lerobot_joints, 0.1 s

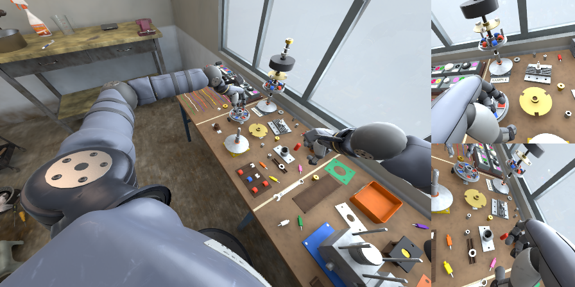R joints 86 37 -87 114 56 -70 58, 521 -49 974, 0 0 -100, 91 42 0, 25, tips 16 19 106, 16 75 108, 6 43 74, -10 40 66, -22 39 59. L joints 72 59 -75 91 77 -47 38, 630 266 946, 0 -37 -93, -100 3 -1, 25, tips 15 -18 124, 15 -75 125, 7 -43 74, -10 -40 66, -21 -39 59. Torso joints 680. Base. Head 35 52. Camera 112 44 1384, 50 36 -79, 58 -81 0
{"right_j1.pos": 86.1, "right_j2.pos": 36.5, "right_j3.pos": -87.5, "right_j4.pos": 114.4, "right_j5.pos": 56.4, "right_j6.pos": -69.8, "right_j7.pos": 58.0, "right_grip.pos": 26, "right_thumb_x.pos": 16.1, "right_thumb_y.pos": 18.8, "right_thumb_z.pos": 106.1, "right_index_x.pos": 16.4, "right_index_y.pos": 74.6, "right_index_z.pos": 107.7, "right_middle_x.pos": 6.4, "right_middle_y.pos": 43.4, "right_middle_z.pos": 74.0, "right_ring_x.pos": -9.6, "right_ring_y.pos": 40.2, "right_ring_z.pos": 65.7, "right_little_x.pos": -21.7, "right_little_y.pos": 39.0, "right_little_z.pos": 59.2, "left_j1.pos": 71.8, "left_j2.pos": 58.8, "left_j3.pos": -75.1, "left_j4.pos": 91.0, "left_j5.pos": 77.5, "left_j6.pos": -46.7, "left_j7.pos": 37.9, "left_grip.pos": 27, "left_thumb_x.pos": 15.1, "left_thumb_y.pos": -18.5, "left_thumb_z.pos": 123.9, "left_index_x.pos": 15.0, "left_index_y.pos": -74.6, "left_index_z.pos": 125.3, "left_middle_x.pos": 6.5, "left_middle_y.pos": -43.3, "left_middle_z.pos": 74.4, "left_ring_x.pos": -10.1, "left_ring_y.pos": -40.2, "left_ring_z.pos": 66.1, "left_little_x.pos": -21.3, "left_little_y.pos": -39.3, "left_little_z.pos": 59.4, "t1.pos": 680.1, "forward.pos": 0.0, "left.pos": 0.0, "turn_left.pos": 0.0, "pan.pos": 35.4, "tilt.pos": 52.0}

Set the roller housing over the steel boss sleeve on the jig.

{"right_j1.pos": 86.2, "right_j2.pos": 36.5, "right_j3.pos": -87.4, "right_j4.pos": 114.3, "right_j5.pos": 56.6, "right_j6.pos": -69.9, "right_j7.pos": 57.9, "right_grip.pos": 27, "right_thumb_x.pos": 16.0, "right_thumb_y.pos": 18.3, "right_thumb_z.pos": 106.1, "right_index_x.pos": 16.6, "right_index_y.pos": 75.1, "right_index_z.pos": 107.3, "right_middle_x.pos": 6.4, "right_middle_y.pos": 43.4, "right_middle_z.pos": 74.1, "right_ring_x.pos": -9.6, "right_ring_y.pos": 40.2, "right_ring_z.pos": 65.8, "right_little_x.pos": -21.6, "right_little_y.pos": 38.9, "right_little_z.pos": 59.2, "left_j1.pos": 73.6, "left_j2.pos": 53.3, "left_j3.pos": -75.8, "left_j4.pos": 78.0, "left_j5.pos": 81.4, "left_j6.pos": -46.0, "left_j7.pos": 31.3, "left_grip.pos": 26, "left_thumb_x.pos": 15.2, "left_thumb_y.pos": -18.3, "left_thumb_z.pos": 123.9, "left_index_x.pos": 15.0, "left_index_y.pos": -74.7, "left_index_z.pos": 125.2, "left_middle_x.pos": 6.5, "left_middle_y.pos": -43.3, "left_middle_z.pos": 74.6, "left_ring_x.pos": -10.2, "left_ring_y.pos": -40.1, "left_ring_z.pos": 65.9, "left_little_x.pos": -21.0, "left_little_y.pos": -39.3, "left_little_z.pos": 59.5, "t1.pos": 679.1, "forward.pos": 0.0, "left.pos": 0.0, "turn_left.pos": 0.0, "pan.pos": 35.4, "tilt.pos": 52.0}
